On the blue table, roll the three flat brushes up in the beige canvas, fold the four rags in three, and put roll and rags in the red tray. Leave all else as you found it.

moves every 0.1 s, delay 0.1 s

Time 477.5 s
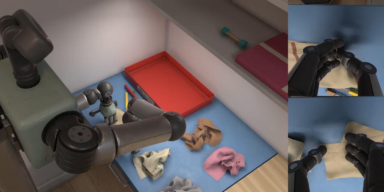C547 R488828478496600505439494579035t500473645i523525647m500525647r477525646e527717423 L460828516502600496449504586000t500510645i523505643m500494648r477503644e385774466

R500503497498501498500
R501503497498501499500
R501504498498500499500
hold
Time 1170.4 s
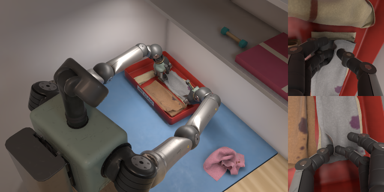C547 R566821556486575564579469553000t500488646i523530647m500505643r477530647e545758440 L537820602532591528568458560006t500510645i523477647m500486646r477477647e456752526

Lm500494501
Lm500494501
Lm500495500
hold
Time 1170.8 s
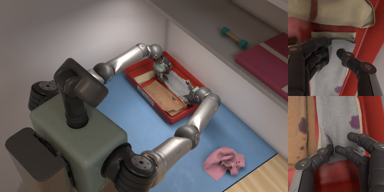C547 R566821556486575564579469553000t500488646i523530647m500505643r477530647e545758440 L537820602532591528568458560013t500510645i523477647m500479647r477477647e456752526

hold
L497498496
L495497494
L493496493
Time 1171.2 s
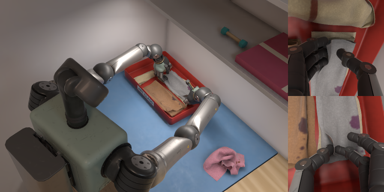C547 R566821556486575564579469553000t500488646i523530647m500505643r477530647e545758440 L537820602532591528568458560015t500510645i523477647m500477646r477477647e455754526

L491496493
L491495493
L491495492
L492495492
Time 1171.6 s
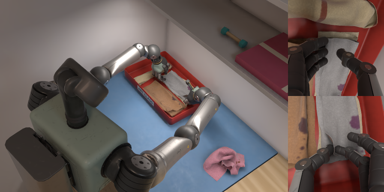C547 R566821556486575564579469553000t500488646i523530647m500505643r477530647e545758440 L534819599532591528568458560015t500510645i523477647m500477646r477477647e450760526

L491494493
L492494494
L494493494
L495493494
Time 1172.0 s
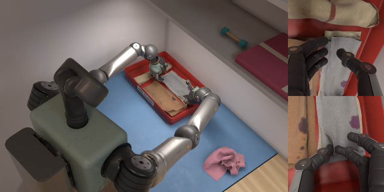C547 R566821556486575564579469553000t500488646i523530647m500505643r477530647e545758440 L531817597532591528568458560015t500510645i523477647m500477646r477477647e447764525

L496491495e500503498
L496490496
L497490495
L497488496
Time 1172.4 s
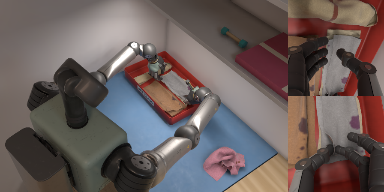C547 R566821556486575564579469553000t500488646i523530647m500505643r477530647e545758440 L529813596532591528568458560015t500510645i523477647m500477646r477477647e446765525

L497489497
L498489498
L499492497
hold
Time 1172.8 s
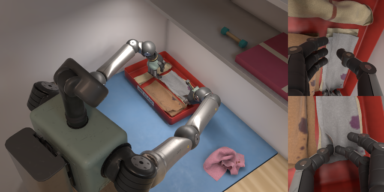C547 R566821556486575564579469553000t500488646i523530647m500505643r477530647e545758440 L528809595532591528568458560015t500510645i523477647m500477646r477477647e447765525

L499498498
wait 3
L500498498
L501498498
hold
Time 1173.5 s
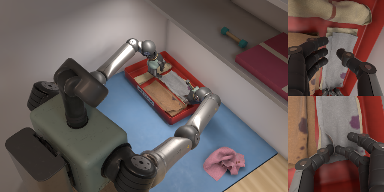C547 R566821556486575564579469553000t500488646i523530647m500505643r477530647e545758440 L528809595532591528568458560015t500510645i523477647m500477646r477477647e447764525

L501499498
hold
hold
L499498499
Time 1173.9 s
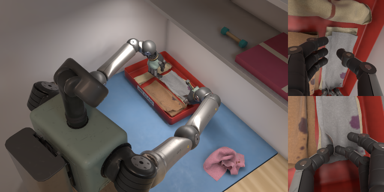C547 R566821556486575564579469553000t500488646i523530647m500505643r477530647e545758440 L529809595532591528568458560015t500510645i523477647m500477646r477477647e447764525

Rt500495499m500503503
hold
Rt500494499
Rt500492500m500503502
Rt500492500
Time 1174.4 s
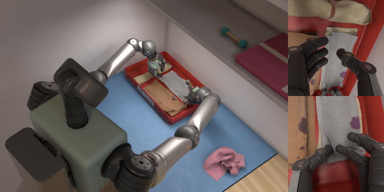C547 R566821556486575564579469553006t500483645i523530647m500507646r477530647e545758440 L529809595532591528568458560015t500510645i523477647m500477646r477477647e447764525

hold
Rt500496500
hold
hold
